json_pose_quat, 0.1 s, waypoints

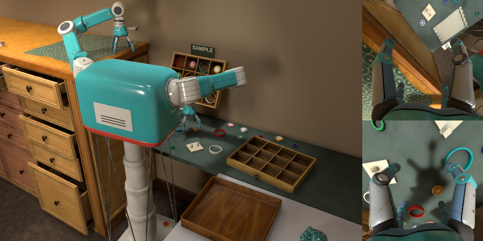R 359 -133 77, -1 -1 -100, 100 -8 -1, 111, tips 0 -62 123, 63 0 123, 0 63 123, -62 0 123. L 386 289 461, 0 0 -100, 0 -100 0, 126, tips 0 73 123, 73 0 123, 0 -73 123, -73 0 123. Base. Camera -1083 -797 1021, 78 38 -50, 43 -90 -2
{"right": {"position": [0.359, -0.133, 0.077], "rotation": [0.001, -0.736, -0.676, 0.007], "gripper": 0.111, "thumb": [0.000, -0.062, 0.123], "index": [0.063, 0.000, 0.123], "middle": [0.000, 0.063, 0.123], "ring": [-0.062, 0.000, 0.123]}, "left": {"position": [0.386, 0.289, 0.461], "rotation": [0.000, 1.000, 0.000, -0.001], "gripper": 0.126, "thumb": [0.000, 0.073, 0.123], "index": [0.073, 0.000, 0.123], "middle": [0.000, -0.073, 0.123], "ring": [-0.073, 0.000, 0.123]}, "base": [0.000, 0.000, 0.000]}

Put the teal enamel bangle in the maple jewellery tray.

{"right": {"position": [0.368, -0.080, 0.061], "rotation": [0.000, -0.705, -0.709, 0.001], "index": [0.062, 0.000, 0.124], "middle": [0.000, 0.062, 0.124]}, "left": {"position": [0.385, 0.288, 0.461]}, "base": [0.000, 0.000, 0.001]}
